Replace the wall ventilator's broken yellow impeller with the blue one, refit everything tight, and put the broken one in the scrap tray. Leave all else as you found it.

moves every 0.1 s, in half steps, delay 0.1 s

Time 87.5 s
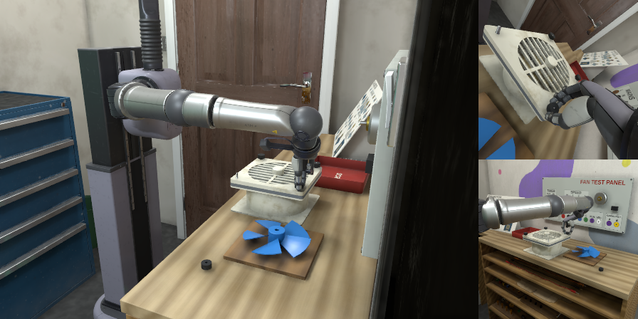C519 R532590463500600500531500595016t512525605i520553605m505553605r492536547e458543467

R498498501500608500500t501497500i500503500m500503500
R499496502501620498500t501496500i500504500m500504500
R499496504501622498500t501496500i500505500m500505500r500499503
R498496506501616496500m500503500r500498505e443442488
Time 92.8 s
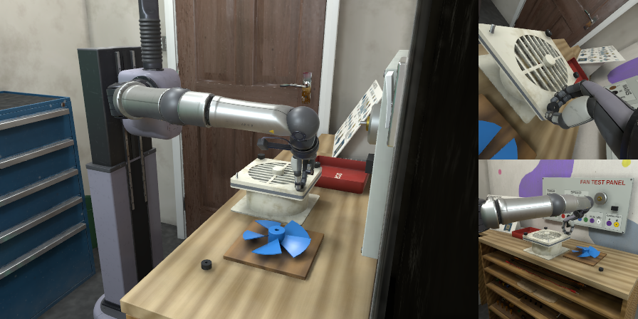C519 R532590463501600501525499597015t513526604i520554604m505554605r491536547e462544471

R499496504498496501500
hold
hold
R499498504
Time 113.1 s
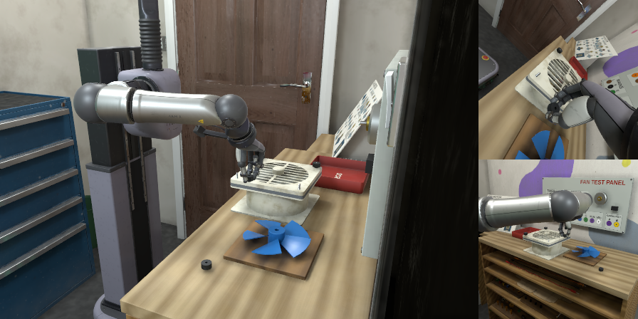C519 R497588462500600499565501576015t512526604i520553605m505554605r491536547e411540452

R455600504500608500500
R461602506501608498500
R469590506501590496500
R482570505501554496500
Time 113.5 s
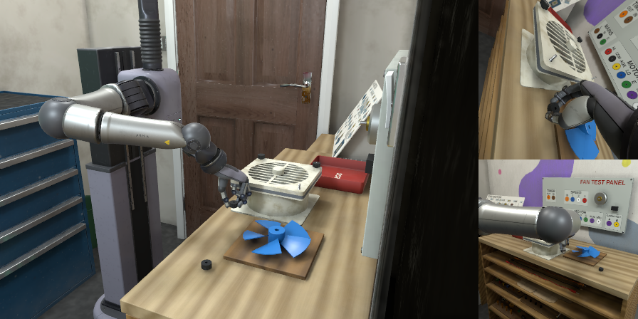C519 R489606462499600499598501521015t512526604i520553605m505554605r491536547e395548454

R493548502
R500530500500506500500t501510497i499496499m500493497
R502518501t500508498i499497499m500494498
hold
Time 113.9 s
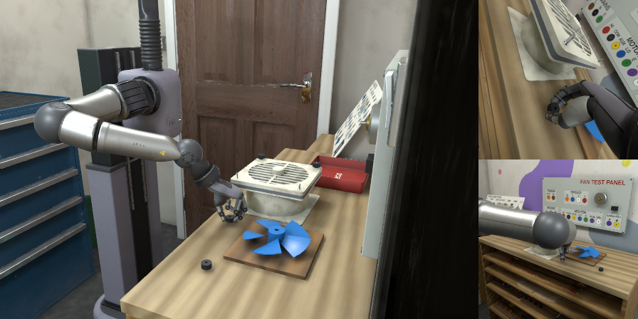C519 R489613462500600500599500511015t512526604i520553605m505554605r491536547e394549454

R499504502
hold
hold
hold
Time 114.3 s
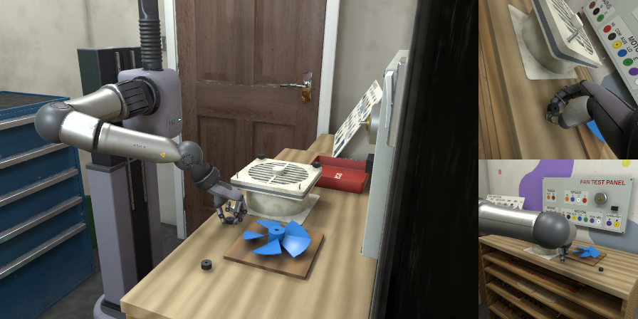C519 R489614462500600500599500511015t512525605i519553605m505554605r491536547e394549454

hold
R502500501
R502502501
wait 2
Rt500508498m500495498
R501500502500502500500t500503499i500499500m500498499
R501494502t500499500i500501500m500501500
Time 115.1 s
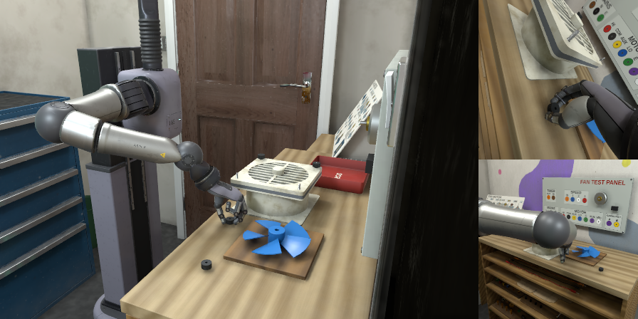C519 R489614462500600500599500511015t512525605i519553604m505553605r491536547e395549454

R499490502500500500500t500498500i500502500m500502500
R500480500t500497500i500504500m500503500
R501468502500502500500t500496500i500505500m500504500
R512442510500520500500t500494500i500507501m500506500r500499503
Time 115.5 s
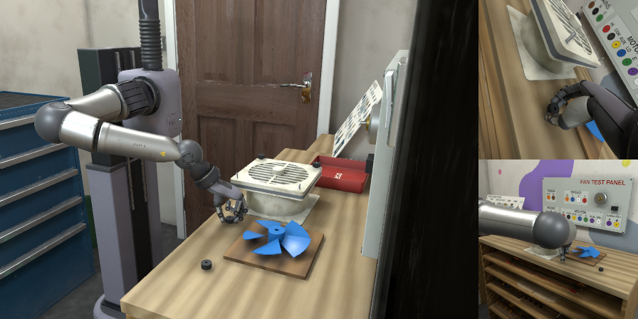C519 R489612462500600500599500511021t512522605i519556605m505556605r491536547e394549454

R522416517500540500500i500504501r500498505
R531396521500556500500r500498507
R537388525500564500500i500501500
R544394529500568500500r500500504e567452490
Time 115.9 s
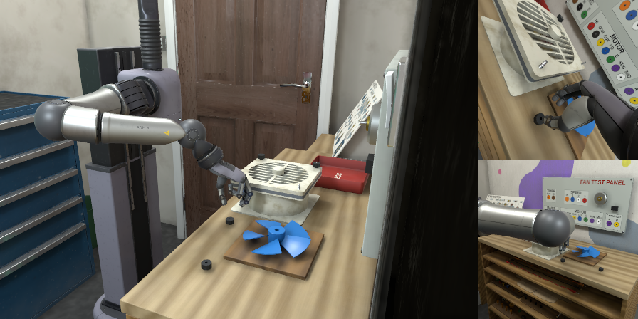C519 R493597465500600500599500486031t512517605i520561606m505561605r492534552e397545453

R552408535500570500500
R564430545500570500500
R577448552500570500500
R589468560500568500500
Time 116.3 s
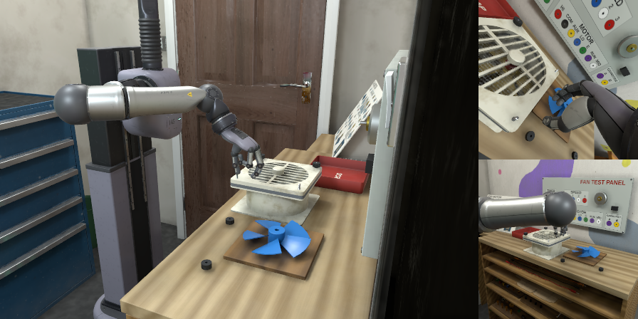C519 R502581471500600500584500446032t512517605i520561605m505561605r492534555e417533453

R596482564501568498500
R602492568499568498500e665458571
R605496571499568498500e661476586
R606498573500568500500e654490603
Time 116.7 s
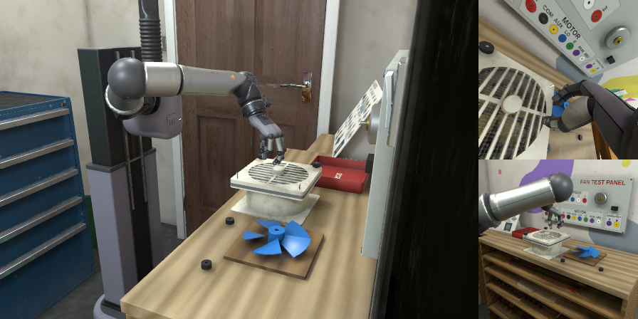C519 R520578482500600500554500416032t512517605i520562605m505561605r492534555e446524464

R604500573500568500500e642504616
R599502571499564498500e625516624
R590502564499558498500e608528628
R580504557499552498500
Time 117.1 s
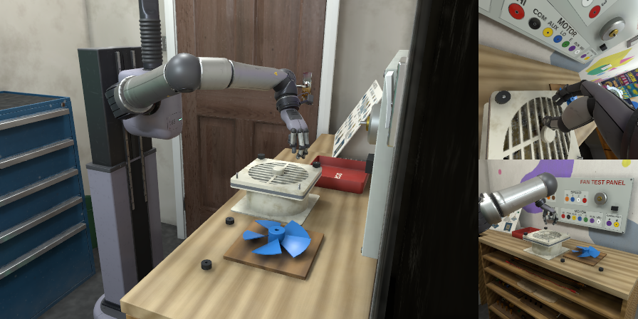C519 R538578494499600500516500401032t512517605i520562605m505561605r492534555e470527485

R568506548501546498500
R543512533501530498500
R519516516
R503516503
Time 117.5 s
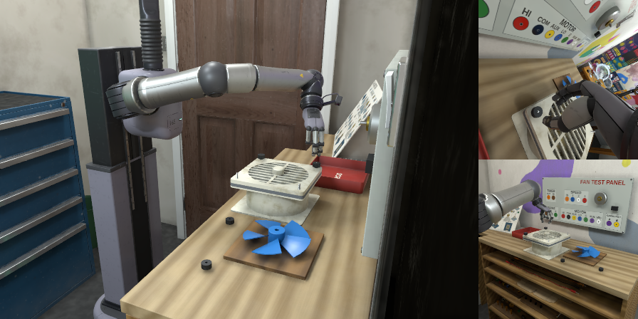C519 R549580502499600500491500400032t512517605i520562605m505561605r492534555e479533502

R500512500
R500506500
hold
hold
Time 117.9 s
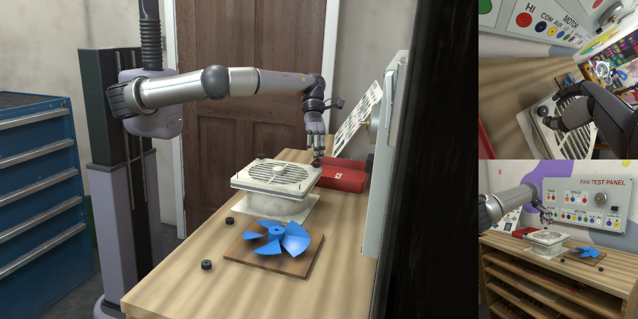C519 R550583502500600500491500400032t512517605i520562605m505561605r492534555e479533502

hold
hold
R498498501
hold
R496496501
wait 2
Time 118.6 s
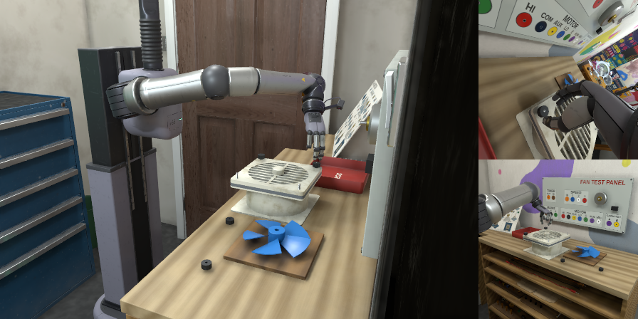C519 R549583501500600500491500400032t512517605i520562605m505561605r492534555e479533502

R499498502
hold
R499500502
R499512502498498499500
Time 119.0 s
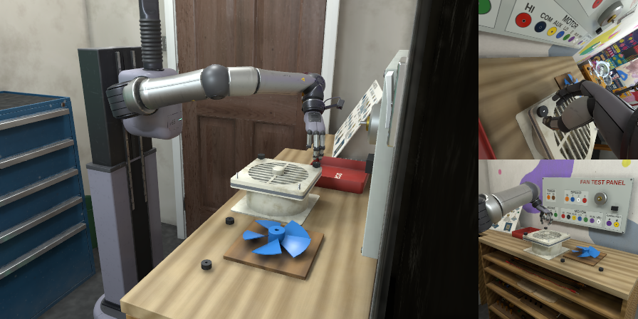C519 R549582501500600500491500400032t512517605i520562605m505561605r492534555e479533502

R501524502498496499500
R501532502500496500500
R499532502500496500500
R498524501
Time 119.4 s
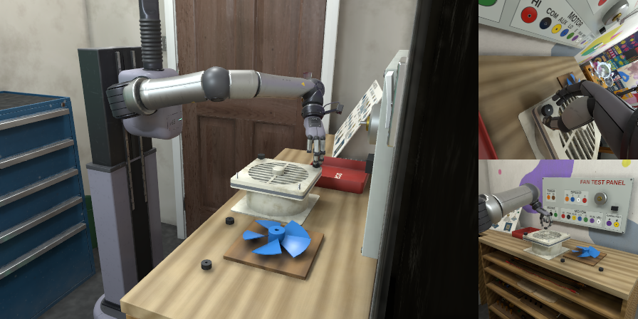C519 R550588502500600500493500400032t512517605i520562605m505561605r492534555e479535502

R498516501500498500500
hold
hold
hold
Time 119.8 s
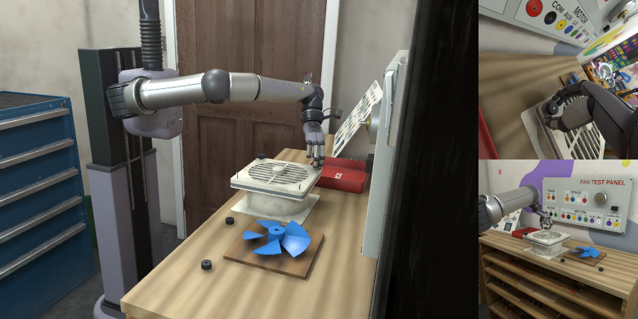C519 R550590502500600500494500400032t512517605i520562605m505561605r492534555e480536501

hold
Rt501506500i500491500m500491500
R500498500500498500500i500489500m500489500
Ri500495500m500494500
Rt500505500i500495500m500495500
R499498502500498500500t500502500i500499500m500499500
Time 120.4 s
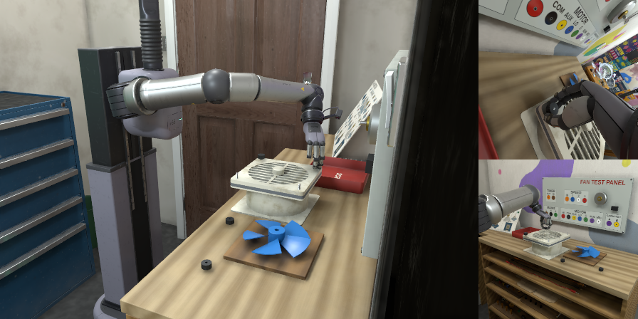C519 R550590501500600500494500400019t513522605i520554606m505553606r492534555e480536501

R499498502500490500500t500505499i500496499m500496499e499502489
R499498502500452500500t501510497i499494498m500494497r500500498e480488451
R499498502500410500500t501514495i499492497m500492496
R498498501500380500500t501513496r500500498
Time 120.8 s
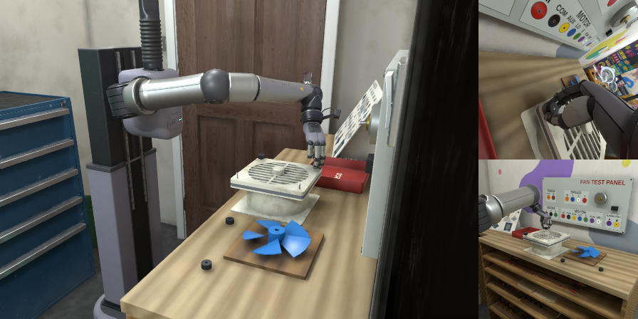C519 R550590501500600500511500401016t513524605i520552605m505552605r492534554e476534494

R498498501500368500500t501514496i499492498m500492497r500500498e435476397
R497498503500366500500r500500498
R497498503500368500500r500500498e433510411
R497498503500370500500
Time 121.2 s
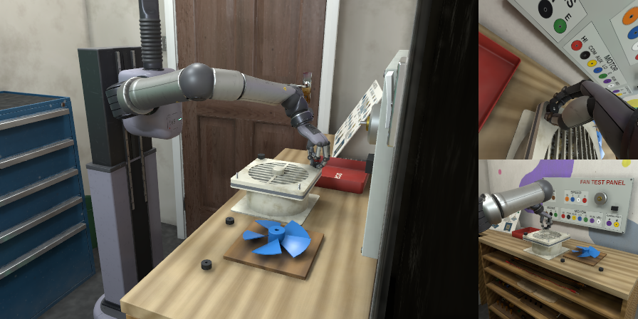C519 R550590501499600500580500439015t513524604i520552606m505551605r492534552e465531477

R497498503500374500500r500500498e454536442
R498498501502380501500
R498498499502388501500
R500498500502392501500r500501498
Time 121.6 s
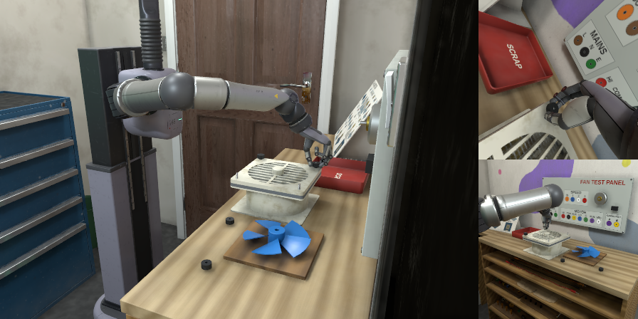C519 R550590502499600499599501512015t513525604i520552606m505552606r492534550e459537469

R500498500500392500500e518562509
R500498500502384501500
R498500499502378501500
R498500501504388501500t499513496i498491497r500501499
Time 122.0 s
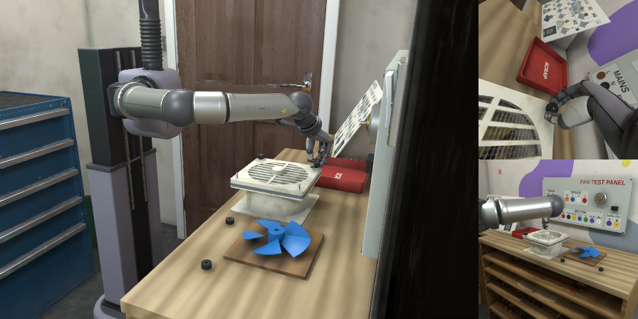C519 R550590501499600498569502572015t514525604i520552606m505551605r492535548e465547473

R499500504502406501500
R497498503502430501500
R497498503500458500500
R497498503
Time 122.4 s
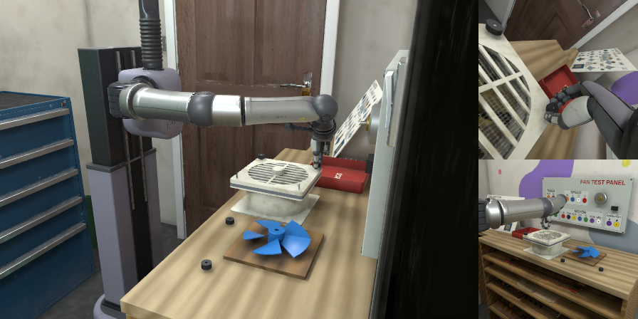C519 R550590501500600500521500598015t514524604i520552606m505551605r491536547e476548490

hold
hold
R498498501500510500500t500512497i499493498m500494498
R499498502500524500500t500505499i500497499m500497499
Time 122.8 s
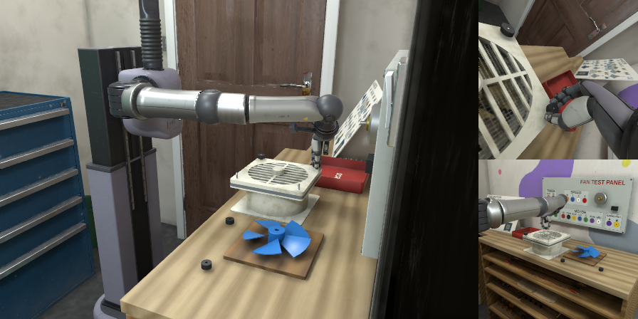C519 R550590501500600500517500599015t513524604i519551605m505551605r492536547e476548490

R498498501500550500500t500499500i500501500m500501500e450506418
R498498501501572498500t501498500i500502500m500502500
R498498501499596498500t501497500i499504500m500503500
R498498501501610498500t501496500i500504500m500504500e434470425
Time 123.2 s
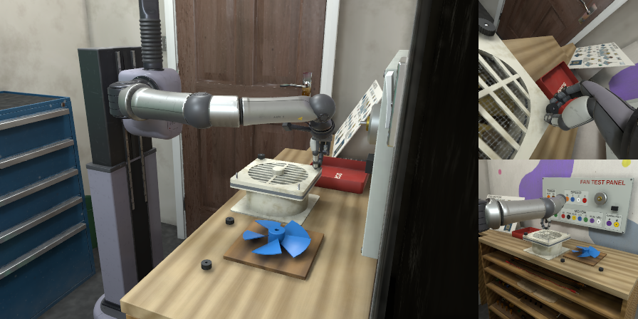C519 R550590501499600499548501588019t513522605i520553606m506553606r492536547e466547475

R497498503501612498500t500497500i500507500m500507500r500499503
R498498506502608499500t500499500i500505500r500498505e464450473
R498496506502604499500i500503500m500503500r500498506
R498496506502604499500r500499505e497444510
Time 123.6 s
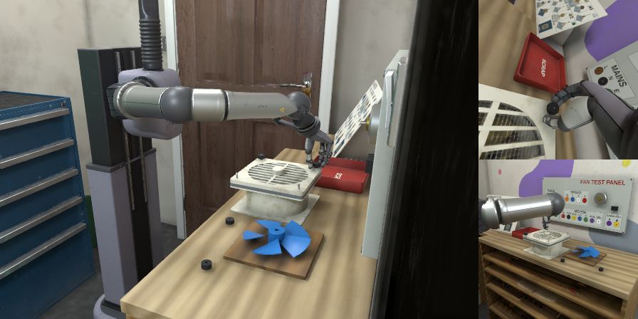C519 R550590501499600499593501538028t513519605i520559606m506560606r492534551e459538469

R499496504501610498500
R501498504501616498500r500500502e530458542
R501498502499622498500
R501498502499626498500r500500501e554484569
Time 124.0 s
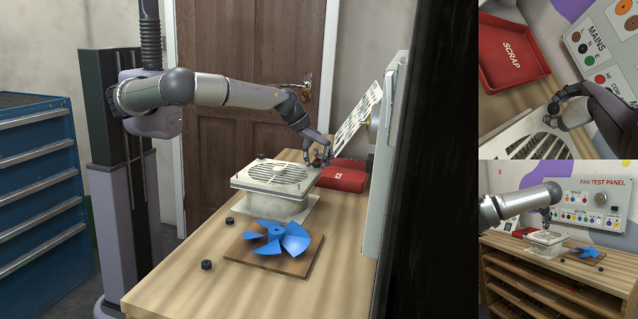C519 R549590501499600500596501471028t513519605i520560606m506560606r492534555e463530475

R502496501499626498500
R501496502499626498500
R499498502501626498500e561522594
R499498504500626500500
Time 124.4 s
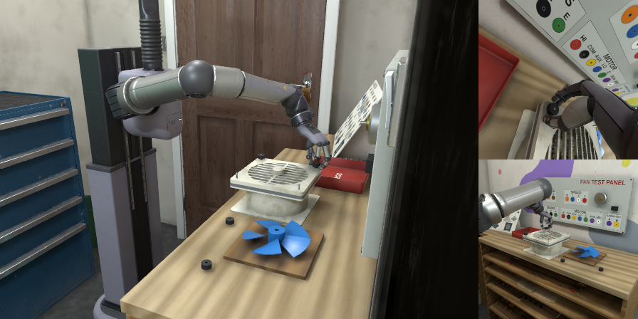C519 R550590501500600500548500412028t513519605i520560606m506560606r492534555e474530490

R497500503500616500500
R499498504498602499500
R497498503498574499500
R498498501498542499500
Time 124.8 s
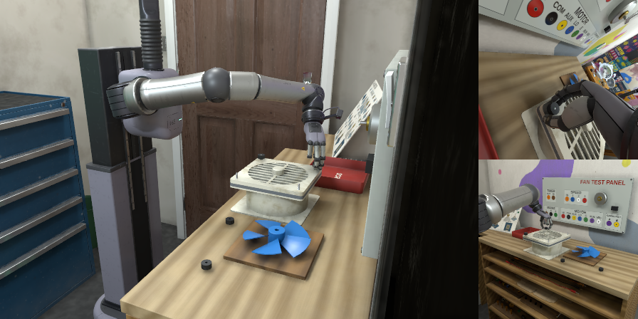C519 R550590501500600500480500402028t513519605i520560606m506560606r492534555e482539509

hold
R498498499
hold
Rt499501500i500498500m500498500
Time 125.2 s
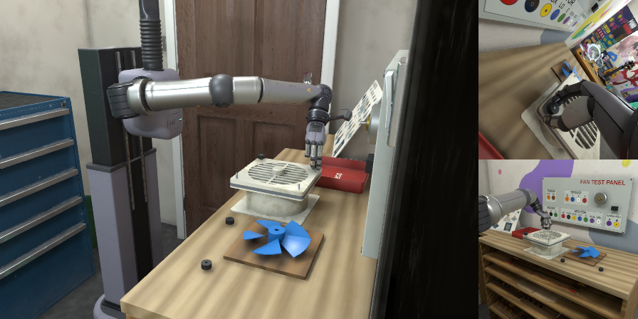C519 R550590502500600500469499405028t513519605i520560606m506560606r492534555e483540512

R498498501500498500500t499505500i500494500m500494500
hold
R498498499500496500500t500505500i500494500m500494500
Rt500505500i500498500m500495500
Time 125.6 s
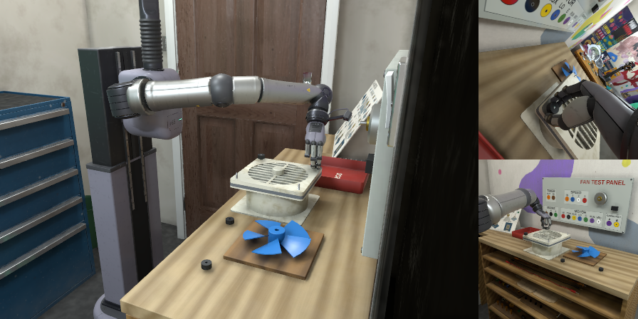C519 R550590501500600500470499405019t512524605i520555606m506555606r492534555e482540511

R499498502500476500500t500503500i500498499m500498499e493486465
R499498502500446500500t501505499i500496499m499496498
R499498502501416498500t501510497i499493498m499494497r500500497
R499498502502392501500e452450395
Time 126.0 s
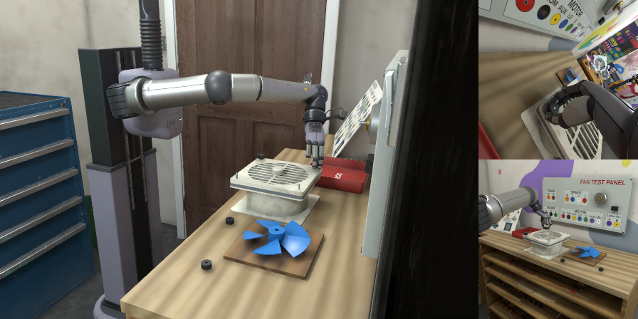C519 R550590501500600499497499400016t513525605i520553606m505553606r492534555e479535501

R499498502502378501500
R499498504502372501500t501511496r500500498e438474395
R497498503500370500500t501513496i499494498m500494497r500500498
R499498504500370500500t501514495r500500498e434504409
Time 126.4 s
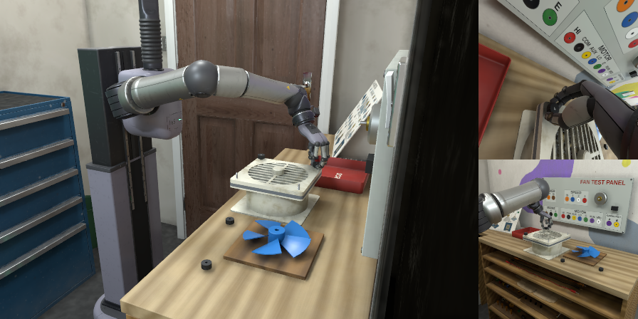C519 R550590501500600500568500426015t513525604i520553605m505552605r492534552e469529483

R499498504500372500500m500494497r500500498
R499498504500376500500t501513496i499493498r500500498
R499498504500382500500r500501498e463538452
R499496504501388498500
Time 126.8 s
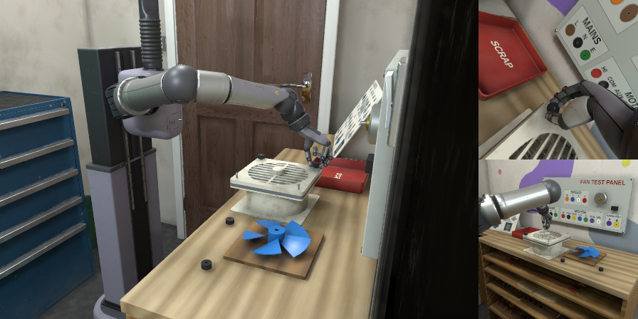C519 R550590501499600500600501495015t513526604i520553605m505553605r492534549e460533471

R499496504501392498500
R499496502501392498500r500501498
R499498502500386500500e532564519
R501498502500380500500
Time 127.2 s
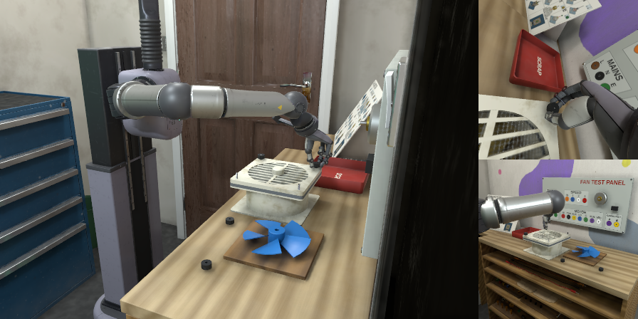C519 R550590501499600500581501558015t513525604i520553605m505552605r492536547e461543470

R501498502500380500500
R499498504501396498500
R499498504501414498500t498513496r500501500
R497498503501444498500
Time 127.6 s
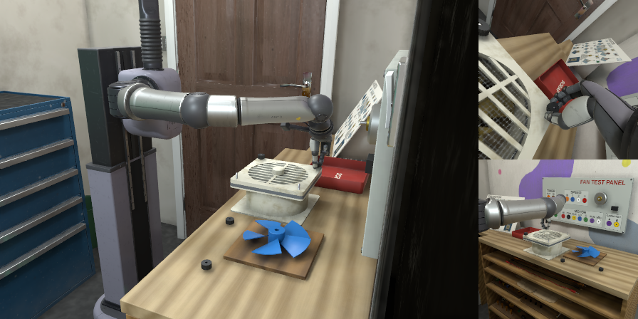C519 R550590501500600500529500596015t514525604i520553605m505552605r492536547e473548484

R496498505498470499500
hold
R499496504
hold
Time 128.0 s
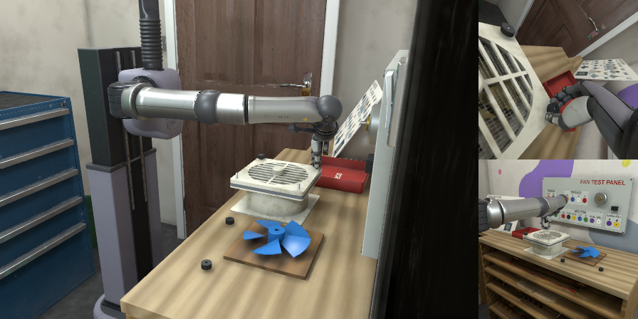C519 R550590501500600500517500599015t512525604i520552605m505552605r492537547e476547490

hold
R499498502498510499500t500512497i499495499m500496499
R499498502500524500500t500505499i500498500m500498500
R499498502500550500500t500499500i500501500m500501500e453502423
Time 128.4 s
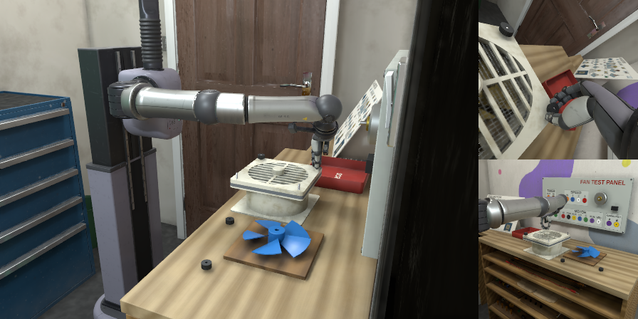C519 R550590501500600500522500597015t511525604i520552606m505553605r492537547e475547487

R499498502500574500500t500498500i500502500m500502500
R499498502498596499500t501497500i500503500m500503500e427486411
R497496503501610498500t501496500i500504500m500504500
R496496505501612498500t500497500e444454449
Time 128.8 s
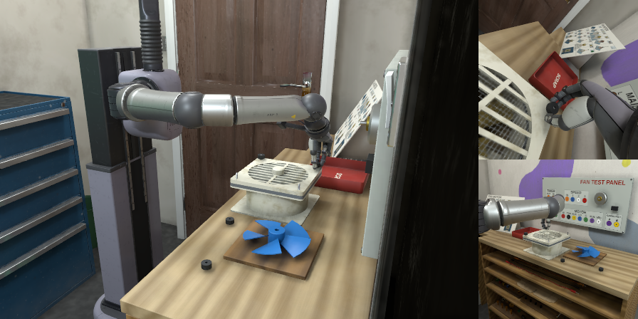C519 R550590501499600498569502572022t512521604i520556606m505555605r492537547e463545472

R496496505503608497500
R498498506502604499500t500499500i500502500m500502500r500499504e483440495
R500500506502602499500t501500500r500497505
R500498506502608499500r500498505e515448529
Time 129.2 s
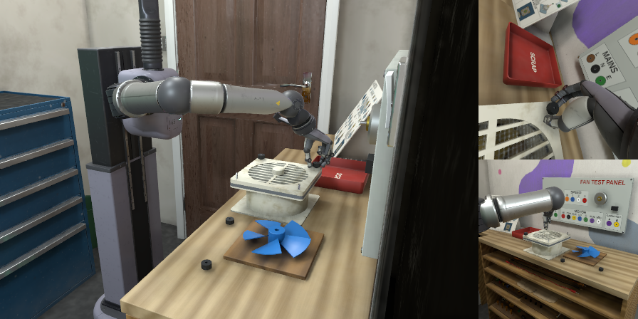C519 R550590501499600499599501515026t512520604i520558606m505558605r492535550e459534469

R501498504501614498500r500499505
R501496502499622498500e542468557
R502496501499626498500r500500503
R500498500499626498500
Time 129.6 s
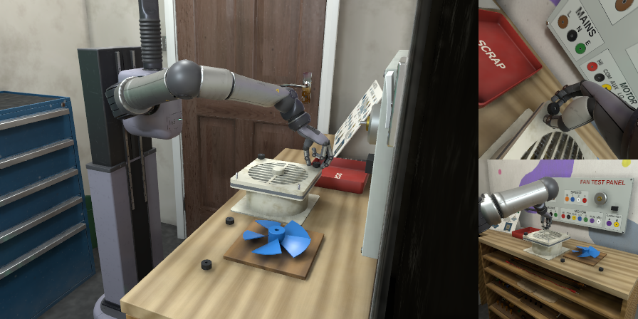C519 R550590501499600500584501445026t512520604i520559606m505559605r492534555e465528479

R499498502499626498500e562508590
R499498502500626500500
R499498504500626500500
R499498504500616500500
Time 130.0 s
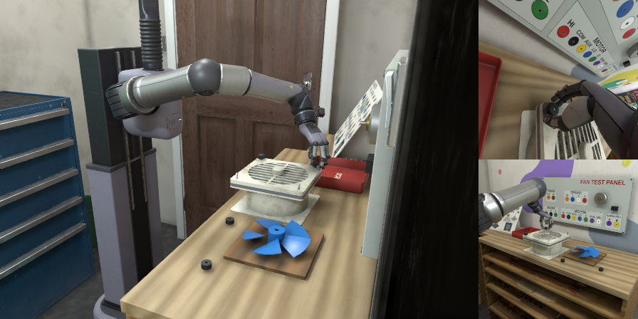C519 R550590501500600500521500402026t512520604i520559606m505559605r492534555e476530495

R499498504498604499500
R497498503498576499500
hold
R496498501500514500500
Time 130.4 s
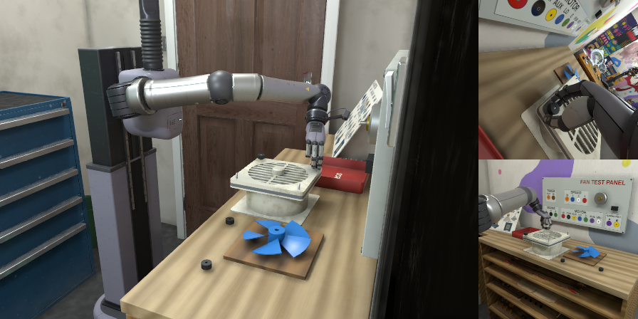C519 R550590502500600500470500404026t512520604i520559606m505559605r492534555e482539511

hold
hold
Rt500501500i500498500m500499500
Rt500505500i500494500m500495500
R500498500501498498500i500494500
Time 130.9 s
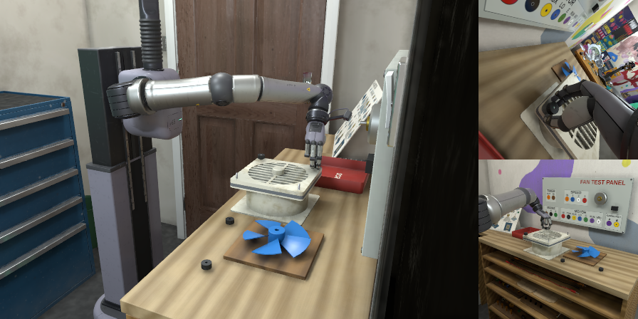C519 R550590502499600500469500405025t513520604i520558606m505558605r492534555e482539512

Rt500505500i500494500m500495500
R499498502500492500500t500504500i500498499m500496500
R499498502498464499500t500501500i500497499m500499500e487476451
R499498502500434500500t501505498i499495498m500497498r500500499
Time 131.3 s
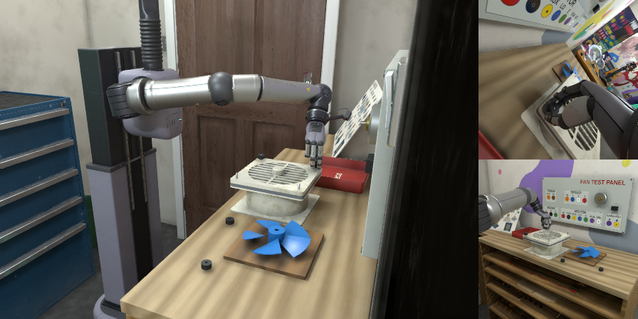C519 R550590501500600500473500404017t513524605i520554606m505554606r492534555e482538509

R499496502500404500500t501510497i499492498m500495498r500500497
R498498501500386500500t501509497i499494498e448448396
R497498503500374500500t501510497
R497496503502370501500t501512497i499494499m500496498r500500498e437476397
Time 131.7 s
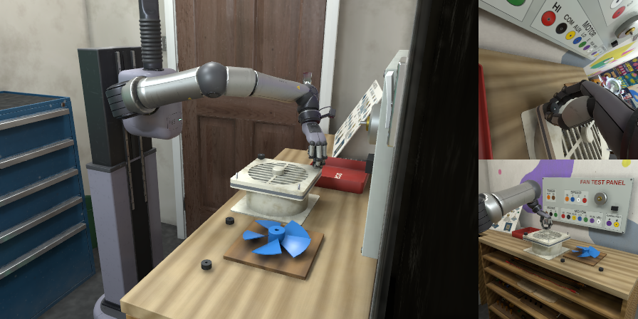C519 R550590501500600499531499405015t513525604i520552605m505552605r492534553e473528491

R497496503502370501500t501513496i499493498m500495497r500500498
R499498504502370501500r500500498e437510412
R499498504500374500500r500500498
R499498504500378500500r500500498
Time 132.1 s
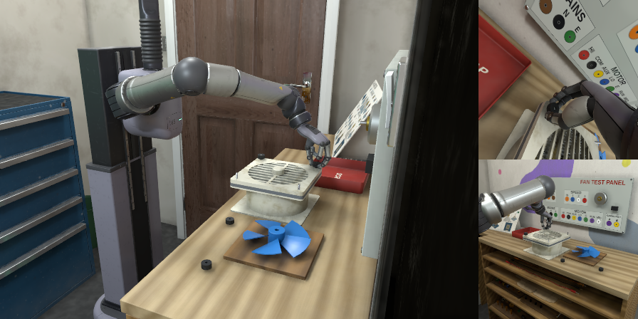C519 R550590501499600500590501457014t513525604i521552605m505553604r492534551e462529475

R499498504501384498500r500501498e469546454
R499496502501392498500m500494498r500501498
R499498502501394498500
R499498502499394498500
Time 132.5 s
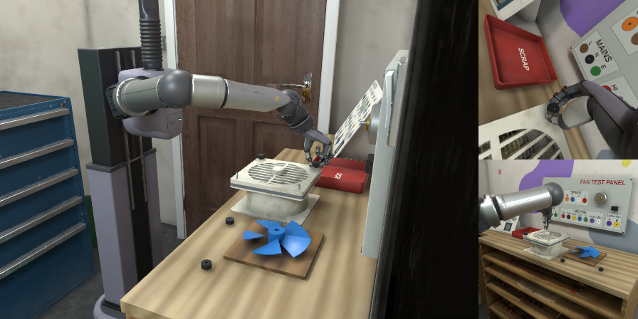C519 R550590501499600500597501526014t513525604i521552605m505553605r492535548e459537469

R499498502499388498500r500501499e535564522
R499498502500380500500
R499498502500384500500
R499498502500400500500
